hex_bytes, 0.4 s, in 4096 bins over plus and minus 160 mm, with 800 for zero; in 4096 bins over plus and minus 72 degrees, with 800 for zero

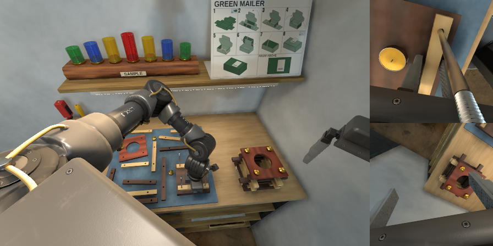R 319 294 137, 0 100 0, -73 0 68, 110. L 45 711 279, 0 100 0, 8 0 -100, 28. Base. Head 32 46. Camera 762, 0 72 70, 100 0 0

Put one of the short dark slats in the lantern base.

8008008008008008000006C27F65A5800800800BF1800800800800800
